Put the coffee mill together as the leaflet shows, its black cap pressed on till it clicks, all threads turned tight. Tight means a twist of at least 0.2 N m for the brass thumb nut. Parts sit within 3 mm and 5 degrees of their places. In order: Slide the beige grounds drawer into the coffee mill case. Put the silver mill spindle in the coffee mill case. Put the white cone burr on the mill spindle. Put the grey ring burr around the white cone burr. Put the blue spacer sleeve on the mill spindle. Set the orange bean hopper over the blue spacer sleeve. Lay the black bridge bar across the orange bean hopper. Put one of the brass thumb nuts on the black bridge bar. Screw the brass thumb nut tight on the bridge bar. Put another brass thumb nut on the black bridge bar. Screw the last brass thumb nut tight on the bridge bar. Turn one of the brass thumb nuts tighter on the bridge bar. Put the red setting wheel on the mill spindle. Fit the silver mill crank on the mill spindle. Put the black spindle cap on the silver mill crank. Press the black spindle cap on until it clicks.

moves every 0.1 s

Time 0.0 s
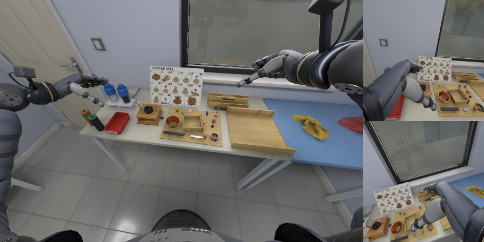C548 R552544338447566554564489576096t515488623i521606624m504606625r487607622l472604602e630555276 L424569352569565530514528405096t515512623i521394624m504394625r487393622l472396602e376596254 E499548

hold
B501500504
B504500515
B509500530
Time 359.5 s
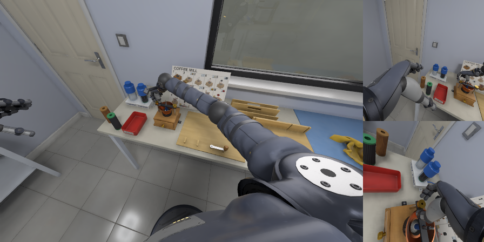C549 R461629404500600501436499577033t515523625i524571625m506571626r490540566l479539560e538584334 L383568313553565554550528418096t515512623i521394624m504394625r487393622l472396602e377595205 E476549

Rt500506500i500496500m500494500
Rt500505500i500496500m500494500
Rt500505500i500496500m500494500
Rt500505500i500496500m500494500
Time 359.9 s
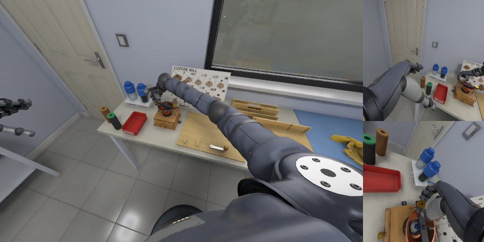C549 R461629404500600501436499577022t515529625i524566625m506565626r490540566l479539560e538584334 L383568313553565554550528418096t515512623i521394624m504394625r487393622l472396602e377595205 E476549

Rt500505500i500496500m500499500
Rt500500499i500496500
Rt500499499i500498500m500500499
Rt501514496i499495499m499491497r500500499l500500499
Rt502525492i498491497m499486495r500500497l500500497
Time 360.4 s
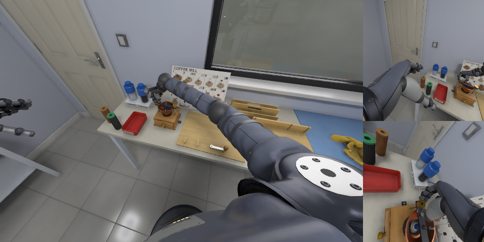C549 R461629404500600501436499577020t515529624i524564626m506564626r490540566l479539560e538584334 L383568313553565554550528418096t515512623i521394624m504394625r487393622l472396602e377595205 E476549

Rt502526491i498490496l501500497
Ri499490496m500488495r500500497
Ri499489496r500500497l501501497
hold
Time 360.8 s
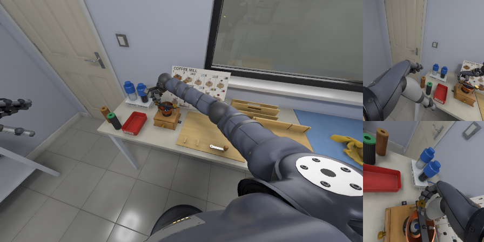C549 R461629404500600501436499577016t515532624i524563625m506562626r490540561l479539555e538584334 L383568313553565554550528418096t515512623i521394624m504394625r487393622l472396602e377595205 E476549

Ri498490497r500500497
Rr500500497l500500498
hold
Rr500501497l500500498
R500500500500501500500
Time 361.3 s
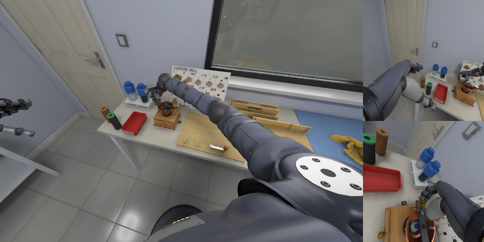C549 R461629404500600501436499577016t515532624i524563625m506562626r490540559l479540553e538584334 L383568313553565554550528418096t515512623i521394624m504394625r487393622l472396602e377595205 E476549

R500500500499508500500e500497501
R500500500499515500500r499501499l500501499
R500500500500518500500
R500500500500518500500t505527490i498488496m499486494r500501499
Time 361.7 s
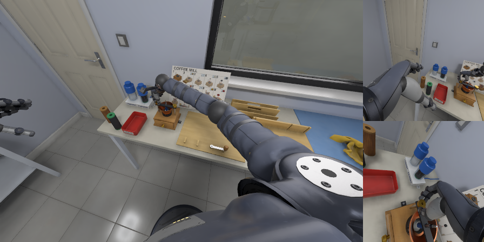C549 R461629403500600500451500587016t513532624i524563625m506563626r490541557l478541551e538584334 L383568313553565554550528418096t515512623i521394624m504394625r487393622l472396602e377595205 E476549

R500500500500518500500t507530488i497486495m499484493r500502499l500501499
R500500500500519500500t508532486i497485495m499483492
R500500501500519500500t510532486
R500500501500519499500
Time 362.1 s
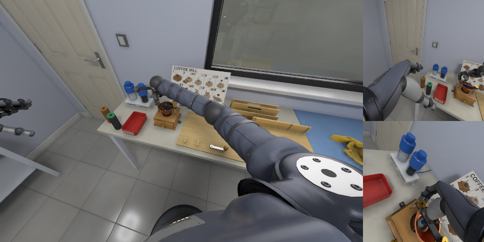C549 R461629403499600500477500597015t509532623i524562625m506563626r490543556l478542551e533584333 L383568313553565554550528418096t515512623i521394624m504394625r487393622l472396602e377595205 E476549

R500500500500519499500t513532486
R500500500500517500500
R500499500500511500500t516532486i497487495m499482491
hold
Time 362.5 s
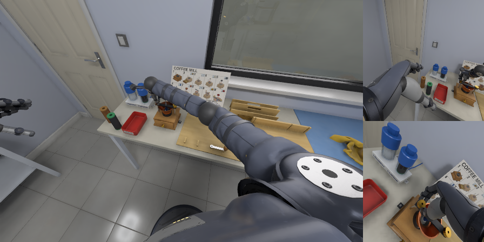C549 R461629404500600500500500600014t507533623i524561625m506562625r490543556l478542551e528583332 L383568313553565554550528418096t515512623i521394624m504394625r487393622l472396602e377595205 E476549

Rt518532486
Ri497484494m500487494
hold
hold
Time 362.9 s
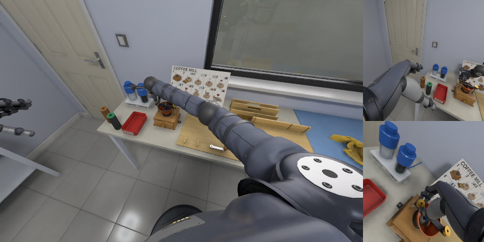C549 R461629404500600500501500600012t510533624i525562625m505558624r490543556l478542551e527583332 L383568313553565554550528418096t515512623i521394624m504394625r487393622l472396602e376595205 E476549

R499500500t516533485i496483493m500489495
hold
R499500500
Rt517532485i495482493
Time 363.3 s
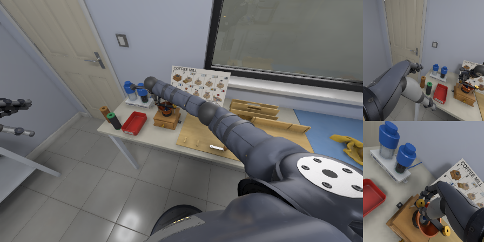C549 R462629404500600500500500600012t511533624i525563625m505558624r490543556l478542551e528583332 L383568313553565554550528418096t515512623i521394624m504394625r487393622l472396602e376595205 E476549

Rt514529487i496483493m500490495
Rt507514496i498492498m500496498
Rt499500500i501500500m500501500
Rt500498500i500502500m500502500
Rt500497500i500503500m500503500
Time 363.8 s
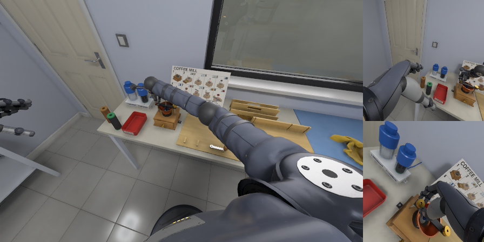C549 R462629404500600500501500600016t510531624i526564625m505560624r490543556l478542551e528583332 L383568313553565554550528418096t515512623i521394624m504394625r487393622l472396602e376595205 E476549

Rt501497500i500504500m500504500
Rt503490500i500509500m500511500r500499502l500499501
Rt505488500i499508500m501514500r500498506l501498505
Rt504492500i498505500m501511501r500498504l500499504
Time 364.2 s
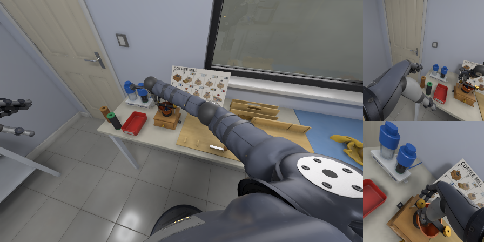C549 R461629404500600500501500600033t512523624i526572625m505570624r490542558l478540552e528583332 L383568313553565554550528418096t515512623i521394624m504394625r487393622l472396602e377595205 E476549

Rt502497500m501504501r500497504l501499506
Rr500498504
Rm500498500l501499504
Rt501501500m500499500l500500502
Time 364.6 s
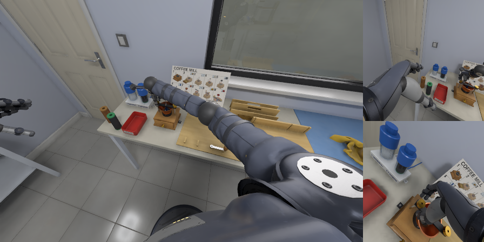C549 R461629404500600500501500600039t514520624i524574625m506574625r490539563l479539558e528583332 L383568313553565554550528418096t515512623i521394624m504394625r487393622l472396602e377595205 E476549

Rr500500502
Rl500500501
Rr500501501
Rr500501501
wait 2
R499500500500492500500
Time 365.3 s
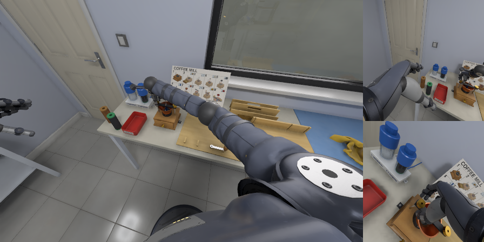C549 R461629404500600500499500600038t515520624i524574625m506573625r490540566l478539560e528583332 L383568313553565554550528418096t515512623i521394624m504394625r487393622l472396602e377595205 E476549

R498499500500484500500
R499499500500482500500
R500500500500482500500
R501500500500482500500
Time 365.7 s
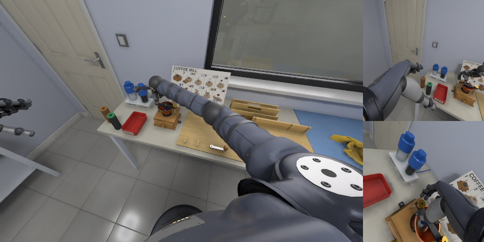C549 R461629404500600500472500596038t515520624i524574625m506573625r490540566l478539560e533584333 L383568313553565554550528418096t515512623i521394624m504394625r487393622l472396602e376595205 E476549

R500500500500481501500
R500500500500481501500
R500500500500482500500
R501500500500482500500
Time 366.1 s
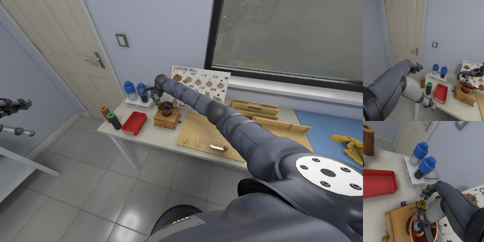C549 R461629404500600500446500584038t515520624i524574625m506573625r490540566l478539560e537585333 L383568313553565554550528418096t515512623i521394624m504394625r487393622l472396602e376595205 E476549

R500499500500483500500
R500500500500490500500
hold
hold
Rt500503500i500496500m500496500
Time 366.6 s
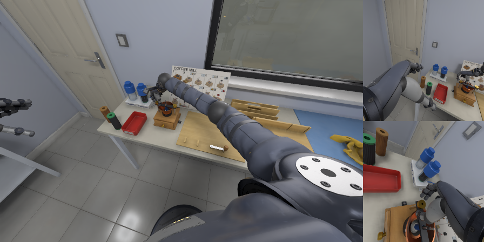C549 R461629404500600501436500577038t515520624i524574625m506573625r490540566l478539560e538584334 L383568313553565554550528418096t515512623i521394624m504394625r487393622l472396602e377595205 E476549

Rt500504500m500495500
Ri500495500m500495500
Rt500503500i500495500m500495500
Rt500503500m500495500
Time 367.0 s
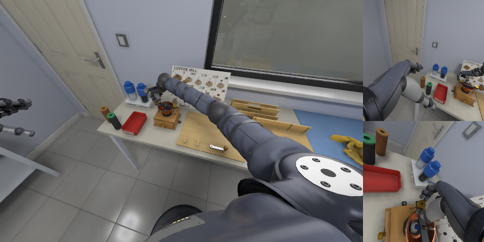C549 R461629404500600500436500577029t515524624i524568625m506568625r490540566l478539560e538584334 L383568313553565554550528418096t515512623i521394624m504394625r487393622l472396602e377595205 E476549

Rt500503500i500495500m500495500
Rt500503500i500495500m500495500
Rt500503500i500495500m500498500
Rt500504500i500495500m500500499
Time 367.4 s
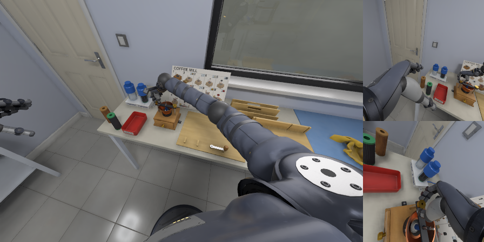C549 R461629404500600501436500577021t515527624i524562626m506564626r490540566l478539560e538584334 L383568313553565554550528418096t515512623i521394624m504394625r487393622l472396602e377595205 E476549

Ri499500500
Rt500506499i499497499m500495499
Rt501517495i498491497m499489497r500500497l501500498
Rt502522492i498487495m499486495
Rr500500497l501500497
Rt502523492i498487496m500487495r500500497l501500497
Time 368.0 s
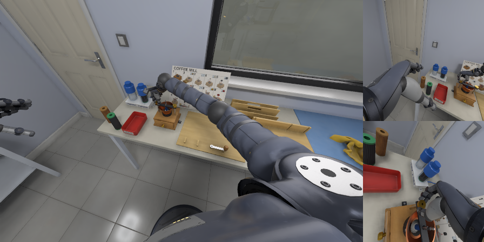C549 R461629404500600500436500577016t515530624i523561625m506562625r490540563l479539558e538584334 L383568313553565554550528418096t515512623i521394624m504394625r487393622l472396602e377595205 E476549

Ri498488496r500500497
Rr500500497l500500498
Rr500500497l500500498
hold
Rr500501497l500501498
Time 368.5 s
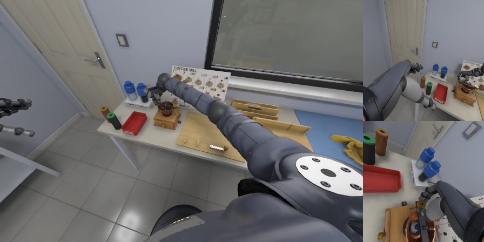C549 R461629404500600501436500577016t515530624i524561625m506562626r491540558l479539553e538584334 L383568313553565554550528418096t515512623i521394624m504394625r487393622l472396602e377595205 E476549

hold
R501500499
R502500499r499501499l500501498
Rt502524491i498487495m499486494
Rt502527490i498485495m499485493r499501499
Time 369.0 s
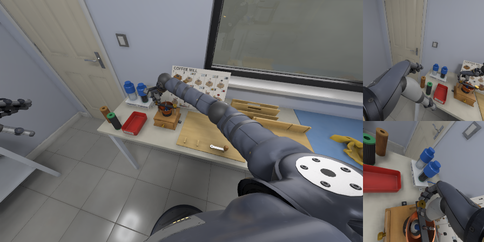C549 R461629404500600501436499577016t515530624i524561625m505562626r490541557l478541551e538584333 L383568313553565554550528418096t515512623i521394624m504394625r487393622l472396602e377595204 E476549

Rt503530488i497484494m499483492r500502499l500501499
Rt503531487i497483493
R501500499499504500500
R501500500500511500500
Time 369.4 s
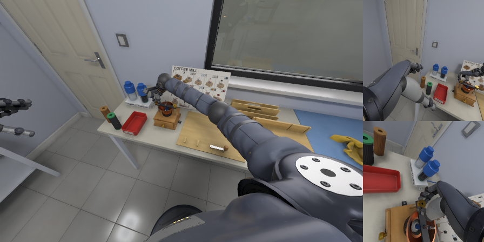C549 R461629403500600500440500580014t515531624i525561625m504560625r490543556l478542550e538585333 L383568313553565554550528418096t515512623i521394624m504394625r487393622l472396602e377595205 E476549

R500500500500516500500
R500499499500518500500
R500499500500519500500e494497500
R501500500500519500500
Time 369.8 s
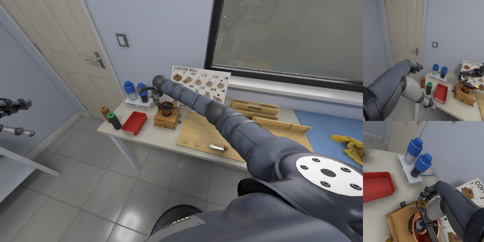C549 R461629403500600500464500593013t511532623i526559625m504561625r490543556l478542550e536585333 L383568313553565554550528418096t515512623i521394624m504394625r487393622l472396602e377595205 E476549

R501499500500518500500
R502499500500518500500t510530487
R502499500500519500500m501482491
R502499501500519499500t513529488i495485494
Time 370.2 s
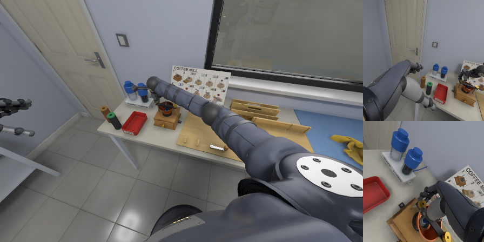C549 R461629403499600501490499599012t507532623i526557624m504563626r490543556l478542550e532584332 L383568313553565554550528418096t515512623i521394624m504394625r487393622l472396602e377595204 E476549

R503499501500515499500t515529488 L502499500
R504499500500508500500t517530488
Rt519530487m501480490
Rt520530487i495485493
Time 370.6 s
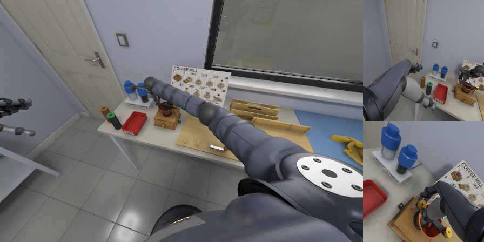C549 R461629404500600501500499600014t508532623i525559625m508562625r490543556l478542550e528584331 L383568313553565554550528418096t515512623i521394624m504394625r487393622l472396602e377595204 E476549

hold
R500499499t517531486i495482492m495482491 L500499498
hold
Rt518531486i496481492
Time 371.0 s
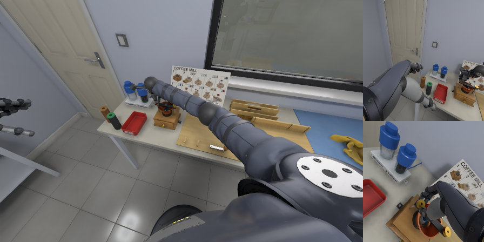C549 R461629404500600501500499600012t510532623i524562626m504557623r490543556l478542550e528584332 L383568313553565554550528418096t515512623i521394624m504394625r487393622l472396602e377595205 E476549

Ri496479491m500487494 L500500500
Rt509516495i498489496m501495498
Rt499500500i499500500m501502501
Rt499498500i499501500m500504501
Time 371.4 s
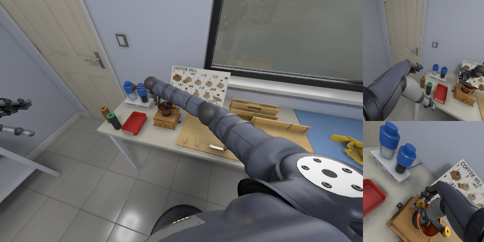C549 R461629404500600501500499600015t510531624i525563626m505558624r490543556l478542550e528584332 L383568313553565554550528418096t515512623i521394624m504394625r487393622l472396602e376595205 E476549

R498500499t499497500i499502500m500504500
R498500499t500496500i499503500m500505500
Rt502493500i500507499m500509500r500499502l500499501
Rt503491500i500511499m501514500r500497503l501498505
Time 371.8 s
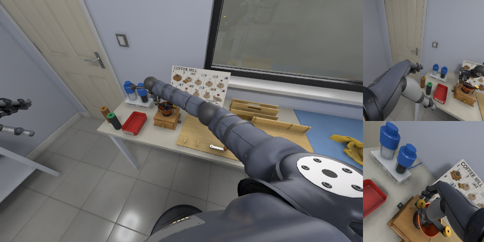C549 R461629403500600501500499600027t511525624i524568625m505566624r490542557l478541551e528584332 L383568313553565554550528418096t515512623i521394624m504394625r487393622l472396602e376595205 E476549

Rt504493501i500507500m502514501r500498506l500499504
Rt503497501m502506501r500499504l501498504
Rm501500501l501499504
R502500500t501500500r500500502l501499504 L501500500
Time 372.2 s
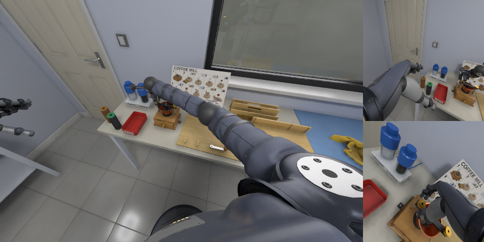C549 R461629403500600501500499600039t514520625i524574626m506574625r490541561l479539557e528584332 L383568313553565554550528418096t515512623i521394624m504394625r487393622l472396602e377595205 E476549

Rt501500500r500500502l500500504 L501500500
Rr500500502l500500502
Rr500500502
R499500500r500500502
Rr500500502
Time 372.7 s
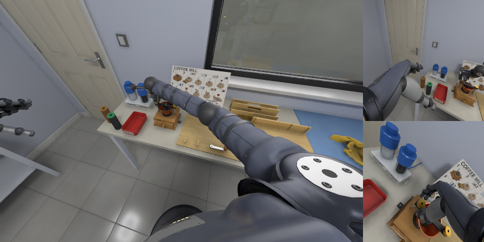C549 R461629403500600501500499600038t515520624i524574626m506574625r490540564l478539559e528584332 L383568313553565554550528418096t515512623i521394624m504394625r487393622l472396602e377595205 E476549

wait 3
R500499500
hold
hold
R500500500
hold
R500500500499499500500
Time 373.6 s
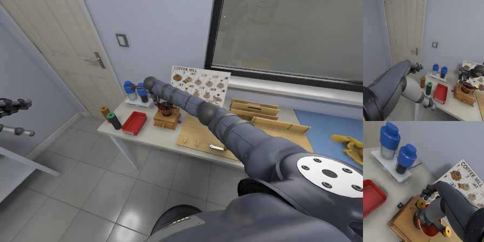C549 R461629404500600500500500600038t515520624i524574626m506574625r490540566l479539559e528583332 L383568313553565554550528418096t515512623i521394624m504394625r487393622l472396602e377595205 E476549

R500500500500492500500
R500500500500485500500
R501500500500483500500
R500499500500482500500
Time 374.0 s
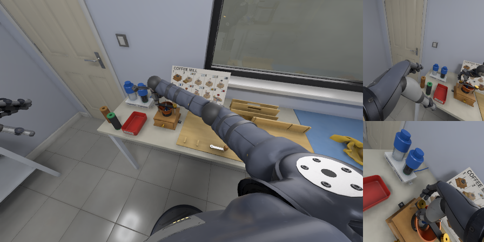C549 R461629404500600500479500598038t515520624i524574626m506574625r490540566l479539559e532584332 L383568313553565554550528418096t515512623i521394624m504394625r487393622l472396602e376595205 E476549

R501500500500481500500
R500500500500481500500
R501500500500482500500
R500500500500482501500
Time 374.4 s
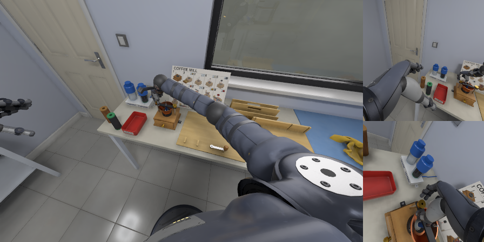C549 R461629404500600500452500588038t515520624i524574626m506574625r490540566l479539559e536585333 L383568313553565554550528418096t515512623i521394624m504394625r487393622l472396602e377595205 E476549

R501500500500482501500
R501500500500483500500
R500500500500490500500
hold
